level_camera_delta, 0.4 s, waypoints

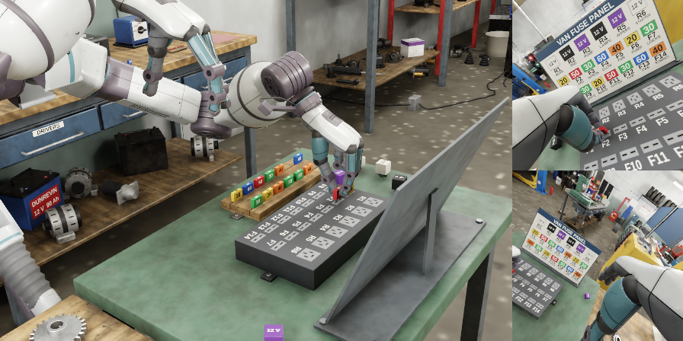R -122 255 850, 0 100 0, 81 0 -59, 119, tips 21 -14 152, 30 130 154, 6 130 155. L 146 541 1080, 4 100 -3, -86 5 51, 0, tips 21 -47 153, 25 -70 155, 9 -56 79. Base. Camera 620, -2 42 91, 100 5 0

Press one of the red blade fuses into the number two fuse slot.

R501500500 L500517500500500500500t509457477i509543475m500501501
